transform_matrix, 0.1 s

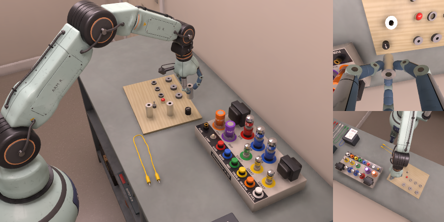R 622 147 140, 15 2 -99, 70 70 12, 21, tips 0 -19 146, 16 10 146, -16 9 145. Base. Camera 84 -777 951, 32 68 -66, 89 -46 -4
matrix: -0.696 0.702 0.153 0.622 0.712 0.702 0.019 0.147 -0.094 0.122 -0.988 0.140; gripper: 0.021; thumb: 0.000 -0.019 0.146; index: 0.016 0.010 0.146; middle: -0.016 0.009 0.145
base: 0.000 0.000 0.000

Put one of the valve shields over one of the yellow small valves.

matrix: -0.628 0.764 0.145 0.625 0.773 0.635 0.003 0.099 -0.090 0.114 -0.989 0.163; gripper: 0.007; thumb: 0.000 -0.009 0.142; index: 0.004 0.002 0.140; middle: -0.004 0.003 0.140
